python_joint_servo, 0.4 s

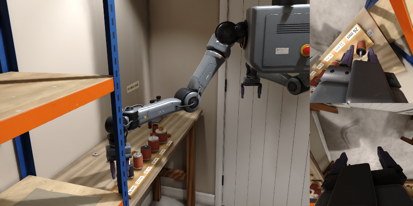R joints 30 -12 -31 74 21 -106 12, 535 8 181, 0 0 -100, 0 -100 0, 94. L joints -19 27 129 57 29 -89 49, -301 693 85, 0 0 -100, -37 93 0, 44. Torso joints 613. Base. Camera -1302 432 668, 96 10 -27, 10 -99 -4
right.servo_j([0.517, -0.205, -0.539, 1.290, 0.374, -1.853, 0.205])
right.gripper.move(0.094)
left.servo_j([-0.337, 0.470, 2.243, 0.990, 0.509, -1.557, 0.851])
left.gripper.move(0.044)
torso.move(0.613)
base.move(0.000, 0.000, 0.000)

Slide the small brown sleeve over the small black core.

left.servo_j([-0.323, 0.367, 2.079, 1.287, 0.531, -1.794, 0.799])
left.gripper.move(0.047)
